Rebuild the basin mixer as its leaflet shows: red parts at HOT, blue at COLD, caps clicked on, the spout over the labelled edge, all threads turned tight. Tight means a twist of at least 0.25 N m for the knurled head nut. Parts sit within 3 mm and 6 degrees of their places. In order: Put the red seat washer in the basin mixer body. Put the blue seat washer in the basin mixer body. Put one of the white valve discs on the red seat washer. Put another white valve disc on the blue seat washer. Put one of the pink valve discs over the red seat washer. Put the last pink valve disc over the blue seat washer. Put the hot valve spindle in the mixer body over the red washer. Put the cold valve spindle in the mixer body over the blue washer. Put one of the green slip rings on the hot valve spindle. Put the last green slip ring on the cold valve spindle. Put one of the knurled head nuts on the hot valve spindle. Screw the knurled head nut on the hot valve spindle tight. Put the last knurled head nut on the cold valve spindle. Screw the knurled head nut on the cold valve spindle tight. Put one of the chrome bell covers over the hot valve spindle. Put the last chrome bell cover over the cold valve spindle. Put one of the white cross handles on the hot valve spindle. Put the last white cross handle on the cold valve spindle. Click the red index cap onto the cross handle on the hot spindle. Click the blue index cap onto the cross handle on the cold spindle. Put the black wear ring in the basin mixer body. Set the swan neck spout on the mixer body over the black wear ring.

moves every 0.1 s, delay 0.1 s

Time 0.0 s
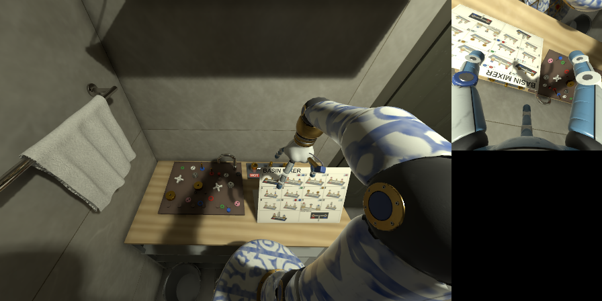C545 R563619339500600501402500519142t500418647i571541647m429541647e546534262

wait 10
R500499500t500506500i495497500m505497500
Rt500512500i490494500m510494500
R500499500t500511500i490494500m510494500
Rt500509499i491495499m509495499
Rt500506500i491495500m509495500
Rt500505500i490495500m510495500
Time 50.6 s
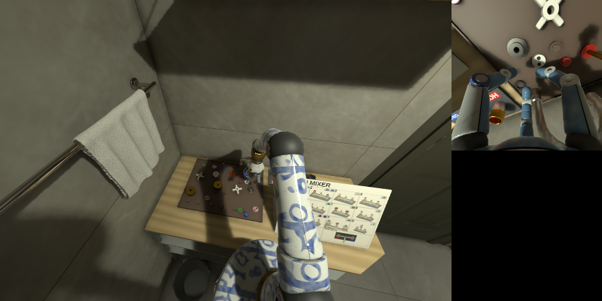C545 R542693384500600500457500591042t500470647i525514647m475514646e541575324

R486504501501454501500i502501500
R488504505500456501500
R491505507500464500500
R494505506500473500500
R497505504500483500500
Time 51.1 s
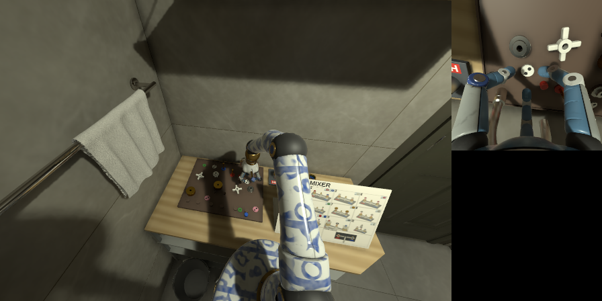C545 R537696386500600500409500541045t500469647i527515647m473515646e545578326

R499504502500492500500
R500502501501497500500
hold
hold
hold
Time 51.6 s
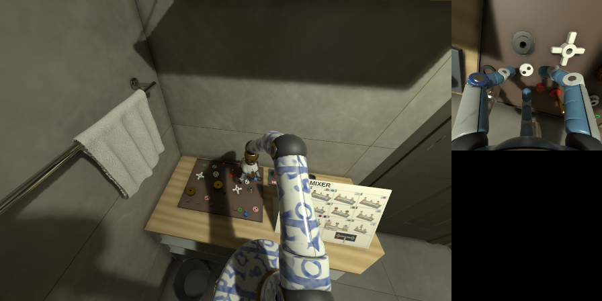C545 R536697386500600500406500533045t500469647i527515647m473515646e545579327

hold
R500508500t500505500i496498500m503498500
R500516500t500506500m504498500
R500517500499500500500t500506500i496498500m504498500
R500513500t500506500i496498500m504498500
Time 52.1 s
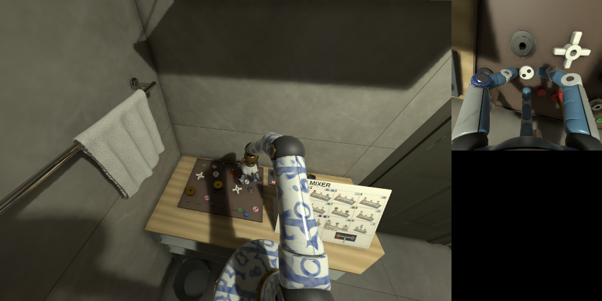C545 R536702386500600500406500533037t500475647i523513647m477513646e545583328

R500508500t500506500i496498500m504498500
R500505500t500506500i496497500m504498500
Rt500501500i496497500m504498500
Ri496497500m504498500
Ri495498500m504498500
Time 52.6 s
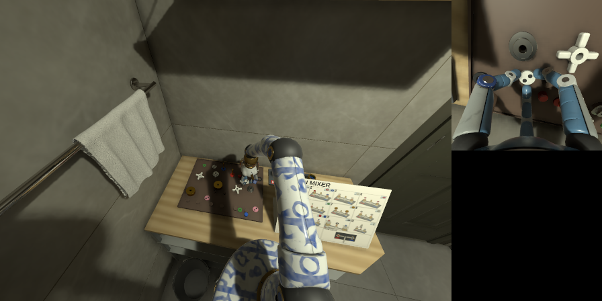C545 R536704387500600500406500533026t500480647i518510647m482511647e545585329

Rt500502499i498499499m501499499
Rt500508497i492497496m506497497
hold
Rt500506498m506497497
hold
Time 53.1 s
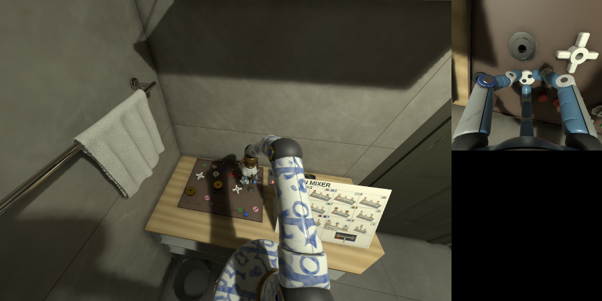C545 R536704387500600500406500533022t500482646i517509646m483510646e545585329

R499500500i494496497
R500494500
R501488499500501500500
R505484495500504500500t500503499i496498499m504498499
R511481491500509500500t500503499i496498499m504498499
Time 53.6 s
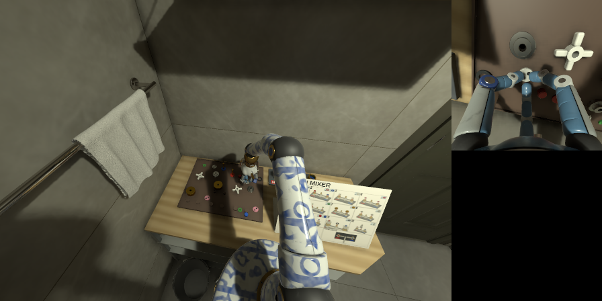C545 R537701386500600500406500534012t500486645i511506643m488507644e545583328

R523479490500518500500t500498502i504503503m496502503
R521486493500516500500t500500502i501501503m499501503
Rt500501502m499500503
R501499500t500504501i498499501m502499501
Rt500505500i496498500m504498500
